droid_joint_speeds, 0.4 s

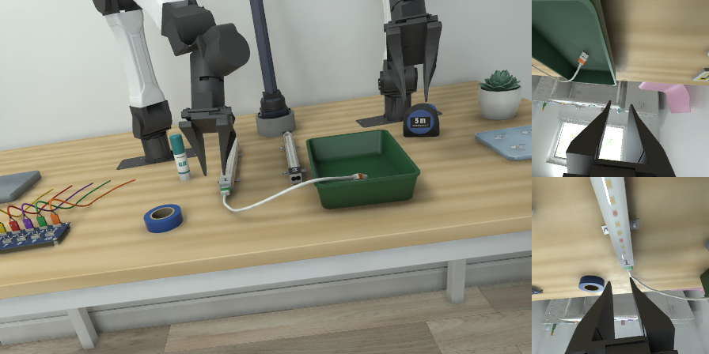R joints 38 0 122 38 114 37, 332 -146 54, 50 -12 -86, 9 99 -9, 30. L joints 17 -26 133 25 91 -2, 355 211 133, 72 -21 -66, 32 95 4, 30. Camera 1000 -76 317, -91 3 -40, 9 99 -15

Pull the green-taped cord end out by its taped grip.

[0.00, 0.01, -0.01, -0.02, -0.03, 0.00, 0.60, 0.00, 0.00, 0.00, 0.00, 0.00, 0.00, 0.60]
